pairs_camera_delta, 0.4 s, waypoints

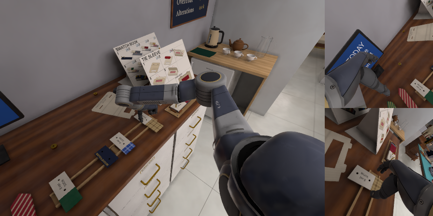R -79 40 733, 0 73 69, 64 -53 56, 68, tips 15 5 125, 24 88 125, 6 88 125, -10 40 66, -21 39 59. L -477 18 311, 0 73 68, 52 59 -63, 96, tips 15 12 123, 21 -106 124, 4 -106 125, -13 -107 122, -28 -104 102. Base. Head -31 43. Camera 589, 0 -73 -68

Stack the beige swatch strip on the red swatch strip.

R: position x=+0 y=+27 z=+24 grip=-6 thumb thumb_x=+0 thumb_y=+2 thumb_z=-1 index index_x=+0 index_y=-2 index_z=+0 middle middle_x=+0 middle_y=-2 middle_z=+0 ring ring_x=+0 ring_y=+0 ring_z=+0 little little_x=+0 little_y=+0 little_z=+0 | L: position x=+0 y=+0 z=+0 rotation rx=+0.0 ry=+0.0 rz=+0.0 | base forward=+0 left=+0 turn_left=+0.0
